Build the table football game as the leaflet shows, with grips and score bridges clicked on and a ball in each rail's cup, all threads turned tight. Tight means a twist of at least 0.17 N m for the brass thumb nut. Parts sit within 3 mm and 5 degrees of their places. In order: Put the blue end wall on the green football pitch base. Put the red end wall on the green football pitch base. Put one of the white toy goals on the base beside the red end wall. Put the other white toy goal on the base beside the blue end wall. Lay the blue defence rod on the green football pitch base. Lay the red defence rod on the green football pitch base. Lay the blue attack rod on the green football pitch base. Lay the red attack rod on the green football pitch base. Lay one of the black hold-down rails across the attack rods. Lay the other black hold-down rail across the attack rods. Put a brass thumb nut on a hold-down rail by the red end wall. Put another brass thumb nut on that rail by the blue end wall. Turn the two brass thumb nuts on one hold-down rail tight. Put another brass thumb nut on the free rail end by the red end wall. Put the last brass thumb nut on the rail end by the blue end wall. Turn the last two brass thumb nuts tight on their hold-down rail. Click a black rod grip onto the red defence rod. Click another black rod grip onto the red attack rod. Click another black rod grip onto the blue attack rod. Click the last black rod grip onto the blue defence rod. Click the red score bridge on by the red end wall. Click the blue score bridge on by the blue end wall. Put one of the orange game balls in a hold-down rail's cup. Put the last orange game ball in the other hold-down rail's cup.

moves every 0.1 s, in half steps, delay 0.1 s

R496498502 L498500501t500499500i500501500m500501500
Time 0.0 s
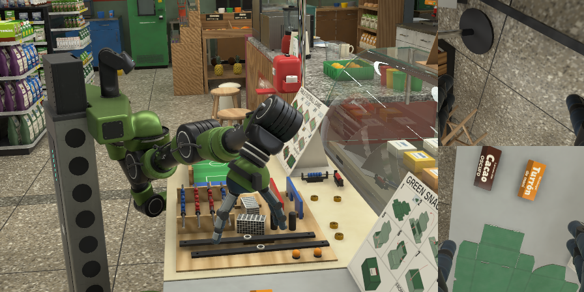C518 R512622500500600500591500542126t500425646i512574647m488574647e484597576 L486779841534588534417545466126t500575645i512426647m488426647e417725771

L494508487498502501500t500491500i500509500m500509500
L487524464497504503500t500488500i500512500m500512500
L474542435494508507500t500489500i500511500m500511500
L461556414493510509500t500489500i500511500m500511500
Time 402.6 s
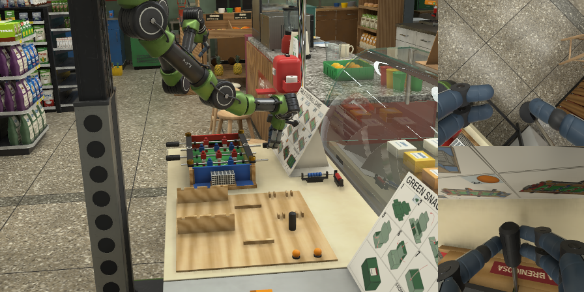C518 R547668785475594523509526404016t500483645i512516646m488516646e494596707 L467594905476594524570500571036t500527629i512474630m488474631e448608828

R495496498501500502500
R492496497
R489498496501502502500
R489498494
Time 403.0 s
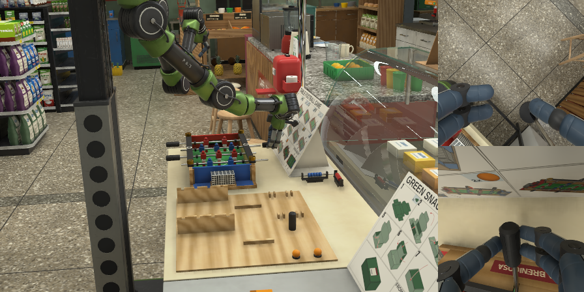C518 R547668785475594523509526404016t500483645i512516646m488516646e494596707 L467594905476594524570500571036t500527629i512474630m488474631e448608828

R485498496
R485498496
R483498496
R485498496
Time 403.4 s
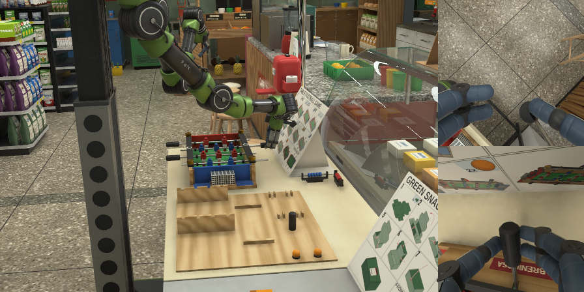C518 R545668784475594524508526404016t500483645i512516646m488516646e492599706 L467594905476594524570500571036t500527629i512474630m488474631e448608828

R483500496
R486498497
R484498498
R484498498
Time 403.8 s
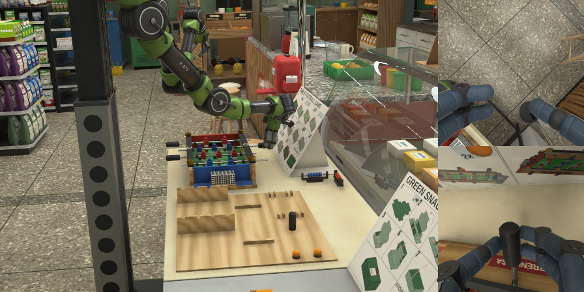C518 R543668784475594524508526404016t500483645i512516646m488516646e489601705 L467594905476594524570500571036t500527629i512474630m488474631e448608828

R483498496
R485496496
R485498496
R486498497
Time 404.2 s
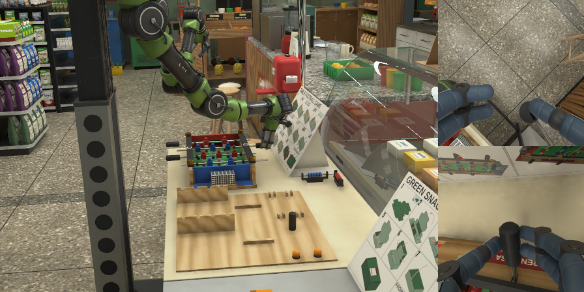C518 R540668784475594523508526404016t500483645i512516646m488516646e487603704 L467594905476594524570500571036t500527629i512474630m488474631e448608828

R486498497
R486498497
R485498496
R485498496
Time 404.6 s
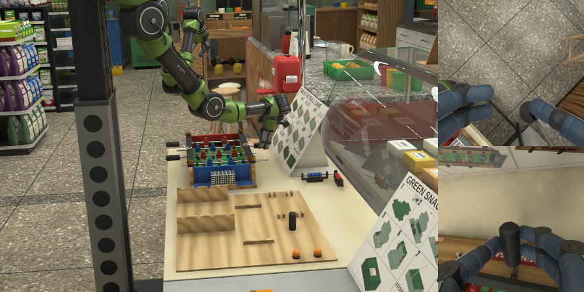C518 R538668784475594523508526404016t500483645i512516646m488516646e485605703 L467594905476594524570500571036t500527629i512474630m488474631e448608828

R486498497
R486498497
R488498498
hold
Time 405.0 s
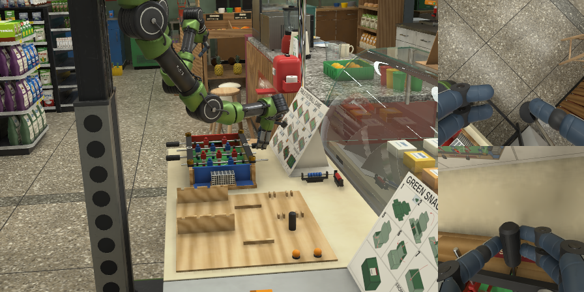C518 R536668783475594523508526404016t500483645i512516646m488516646e483606702 L467594905476594524570500571036t500527629i512474630m488474631e448608828

hold
hold
R497502497t500516493i500487495m500488496
R492506497t500524488i500480491m500481492
R490510498t500525487i500479491m500480492
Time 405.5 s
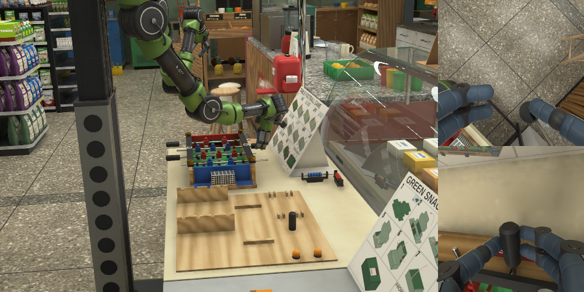C518 R535668783474594523508526404016t500483645i512516646m488516646e482607702 L467594905476594524570500571036t500527629i512474630m488474631e448608827

R490512498
R488512497t500524488
R485510496
R481508495
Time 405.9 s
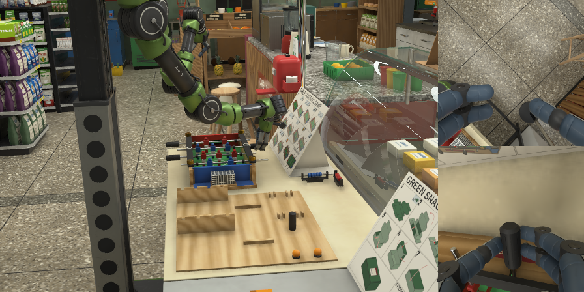C518 R534669783475594524508527404015t500484644i512516646m488516646e482607702 L467594905476594524570500571036t500527629i512474630m488474631e448608827

R478508494
R476508495
R473510494499498503500
hold
